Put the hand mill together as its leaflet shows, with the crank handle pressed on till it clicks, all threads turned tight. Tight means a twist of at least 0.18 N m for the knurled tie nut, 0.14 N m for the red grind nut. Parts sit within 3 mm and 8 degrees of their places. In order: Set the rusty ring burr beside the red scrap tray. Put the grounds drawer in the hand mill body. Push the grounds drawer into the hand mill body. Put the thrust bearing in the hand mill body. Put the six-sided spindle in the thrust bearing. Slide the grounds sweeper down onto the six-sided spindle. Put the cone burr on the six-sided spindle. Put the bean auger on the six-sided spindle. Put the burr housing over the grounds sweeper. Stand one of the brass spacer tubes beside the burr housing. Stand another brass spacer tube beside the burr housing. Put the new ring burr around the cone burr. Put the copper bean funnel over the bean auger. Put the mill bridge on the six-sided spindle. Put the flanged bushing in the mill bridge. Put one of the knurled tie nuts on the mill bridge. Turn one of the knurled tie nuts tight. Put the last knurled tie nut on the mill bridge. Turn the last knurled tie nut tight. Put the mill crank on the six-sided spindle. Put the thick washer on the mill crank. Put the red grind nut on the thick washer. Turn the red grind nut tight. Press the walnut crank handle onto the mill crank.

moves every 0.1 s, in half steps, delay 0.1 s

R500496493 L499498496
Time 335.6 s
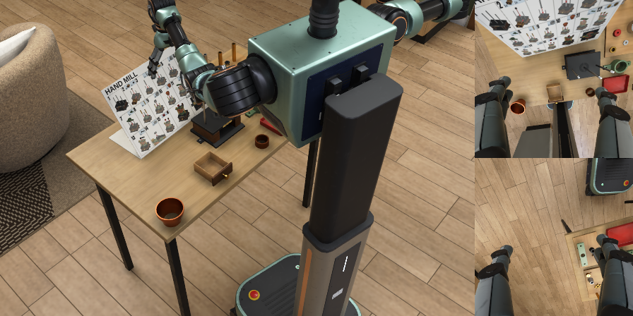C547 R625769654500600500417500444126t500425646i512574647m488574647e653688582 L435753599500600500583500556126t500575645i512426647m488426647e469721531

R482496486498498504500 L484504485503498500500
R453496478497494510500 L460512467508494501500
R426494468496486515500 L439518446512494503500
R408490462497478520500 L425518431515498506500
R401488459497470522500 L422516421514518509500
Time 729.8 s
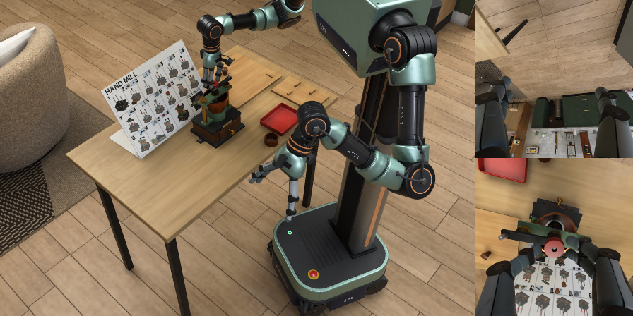C547 R470786616501600500455501410037t500472646i512526647m488526647e537738657 L514743444462589476552500415126t500575645i512426647m488426647e601737453

R501498502500384500500
R501500502500382500500
R500500500500384500500
R502498499500382500500
R502498499500386500500
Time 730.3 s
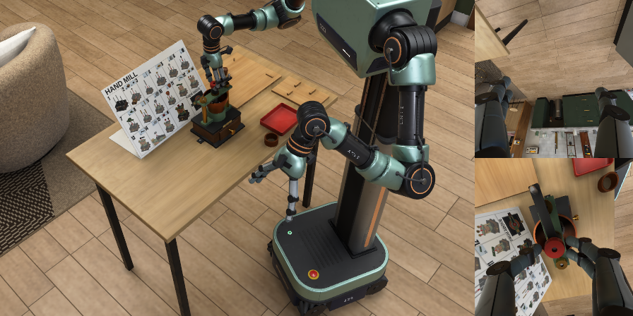C547 R470786616500600501566501425037t500472646i512526647m488526647e537738656 L514743444462589476552500415126t500575645i512426647m488426647e601737453

R503498500500384500500t500503500i500497500m500497500
R503498500500386500500t500505500i500495500m500495500
R503498500500384500500t500505500i500495500m500495500
R503498500500416500500t500505500i500495500m500495500
R501498502498462501500t500505500i500495500m500495500
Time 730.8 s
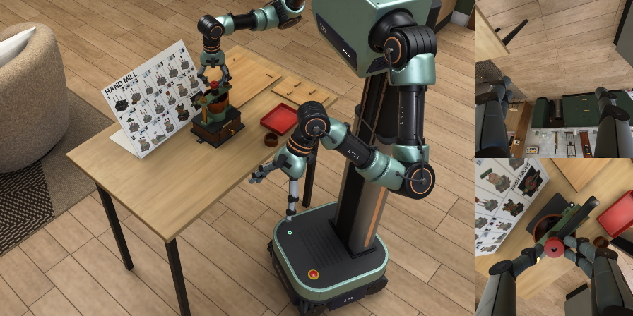C547 R470786616499600501598500520029t500476646i512523647m488522647e538738656 L514743444462589476552500415126t500575645i512426647m488426647e601737453

Rt500501500i500495500m500495500
R503498500500500500500i500495500m500499500
Rt500505498i500497499m500497499
R502498499500502500500t500512496i500495498m500493498
R500498500500534500500t500522492i500487495m500486495
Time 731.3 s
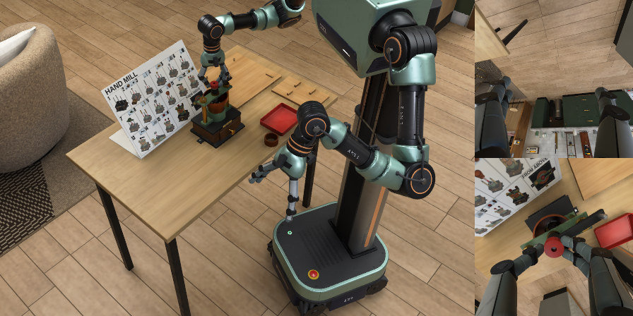C547 R470786616499600500593501536025t500477646i512518647m488520647e538738657 L514743444462589476552500415126t500575645i512426647m488426647e601737453

R503498500500580500500t500531485i500479490m500477490
R503498500500608500500t500533483i500475489m500474488
R503498500500616500500t500532482m500473487
R504498499500614500500m500473488
R504498499500616500500
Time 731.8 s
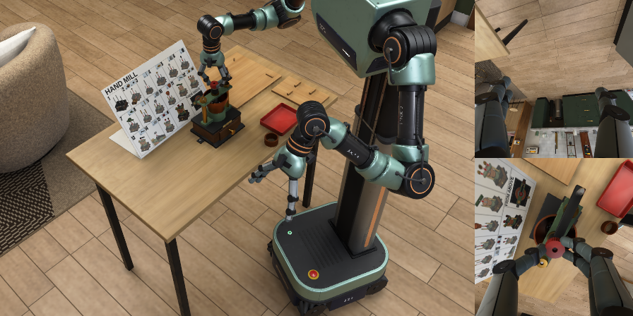C547 R470786616500600500595500468020t500481645i512517646m488519646e537738657 L514743444462589476552500415126t500575645i512426647m488426647e601737453

R504498499500614500500i500476489
R504498499500616500500
R503496498500616500500
R502496499500616500500
R502498499501616502500
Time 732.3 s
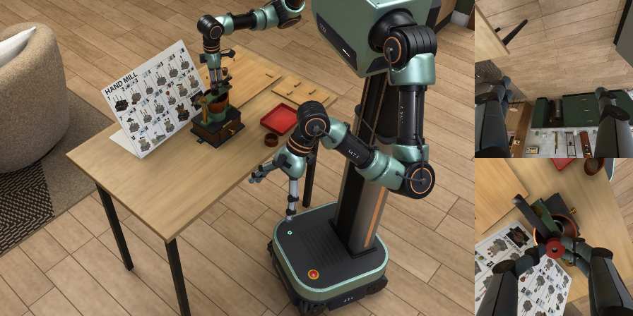C547 R470786616501600500517500401020t500481645i512517646m488519646e537738657 L514743444462589476552500415126t500575645i512426647m488426647e601737453

R502498499501616502500
R502498499500616500500
R500498500500616500500
R500498500500614500500
R500498500500614500500
